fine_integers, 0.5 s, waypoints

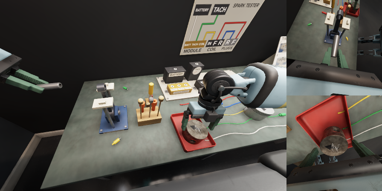R 362 -273 77, -25 3 -97, -15 -99 0, 110. L 503 284 262, 1 -64 -77, -100 -1 -1, 19. Base. Head -9 46. Camera 214 -13 469, 68 -11 -72, -15 -99 0
36232,-27273,7712,-30935,2265,3899,10968,50293,28430,26229,18306,-18093,6749,1923,0,0,0,-1555,8067

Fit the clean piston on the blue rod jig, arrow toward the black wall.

41388,-33385,16176,-31250,-2750,4024,10968,50258,28461,26250,18300,-18086,6764,0,-9,-16,0,-1539,8058
